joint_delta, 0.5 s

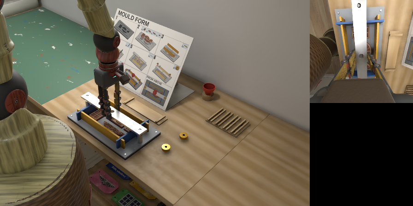R joints -53 3 45 110 1 21 -79, 266 321 80, -1 0 -100, 75 66 -1, 37. Torso joints 258. Base. Camera 319 -649 834, 8 79 -60, 100 -10 1

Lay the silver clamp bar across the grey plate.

R501515510492501484499490 B500500500
